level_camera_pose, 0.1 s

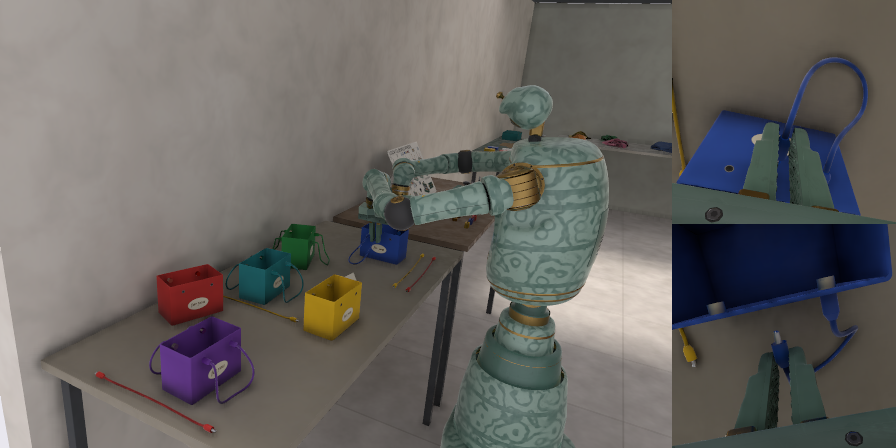R 258 590 1814, -7 99 -14, -88 0 47, 11. L 173 591 1656, 8 99 13, -88 1 48, 10. Base. Camera 688, 2 31 95, 100 -6 0
R565647704493599486412500547011 L543648664508599513412501548010 B500500500

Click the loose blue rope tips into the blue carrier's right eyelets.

R568647701494599486411501546000 L547648663507599512412500548000
